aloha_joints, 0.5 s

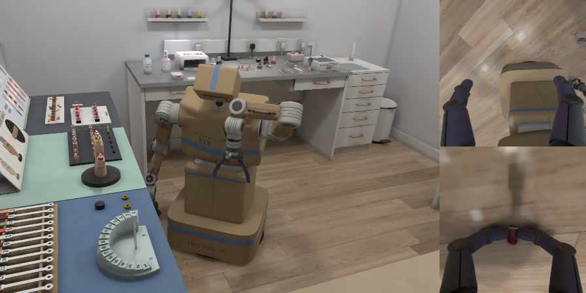R joints -8 16 2 57 -13 -33 75, 35 -422 -1, -16 -8 -98, 47 -88 0, 15, tips 0 -16 130, 0 15 131. L joints 149 18 -92 114 -84 34 -82, 385 137 602, 0 0 -100, 0 -100 0, 126, tips 0 75 146, 0 -74 147. Torso joints 29. Base. Camera 1757 441 1412, -87 -23 -43, -28 96 5
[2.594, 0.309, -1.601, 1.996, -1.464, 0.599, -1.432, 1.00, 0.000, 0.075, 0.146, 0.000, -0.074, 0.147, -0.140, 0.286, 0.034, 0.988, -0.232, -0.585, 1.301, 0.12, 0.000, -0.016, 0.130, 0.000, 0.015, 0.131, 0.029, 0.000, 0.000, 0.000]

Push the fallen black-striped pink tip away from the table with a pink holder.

[2.594, 0.308, -1.601, 1.995, -1.464, 0.599, -1.432, 1.00, 0.000, 0.075, 0.146, 0.000, -0.074, 0.147, -0.138, 0.285, 0.032, 0.984, -0.229, -0.582, 1.300, 0.00, 0.000, -0.009, 0.130, 0.000, 0.006, 0.130, 0.029, 0.000, 0.000, 0.000]
